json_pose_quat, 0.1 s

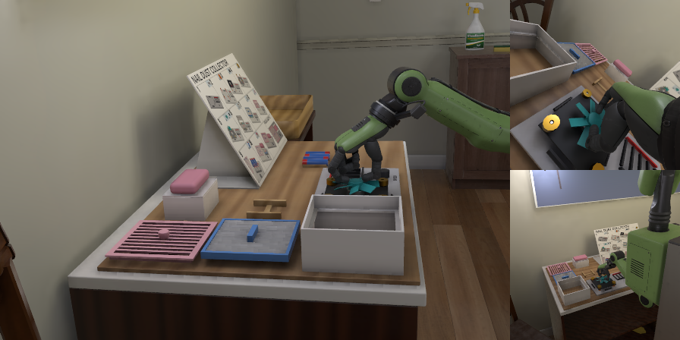R 515 -130 840, 2 0 -100, 100 8 2, 14, tips 16 26 106, 17 66 107, 7 45 63, -10 43 56. Base. Camera 683 1014 1238, 3 -95 -30, -100 -1 -6
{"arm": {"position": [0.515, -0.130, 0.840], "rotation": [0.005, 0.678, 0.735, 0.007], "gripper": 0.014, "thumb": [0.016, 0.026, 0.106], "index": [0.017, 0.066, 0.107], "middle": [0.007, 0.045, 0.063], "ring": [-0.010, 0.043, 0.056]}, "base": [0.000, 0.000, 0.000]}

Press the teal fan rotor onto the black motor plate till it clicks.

{"arm": {"position": [0.512, -0.132, 0.828], "rotation": [0.000, 0.678, 0.735, 0.002], "gripper": 0.000, "thumb": [0.015, 0.030, 0.104], "index": [0.019, 0.057, 0.105], "middle": [0.007, 0.044, 0.063]}}
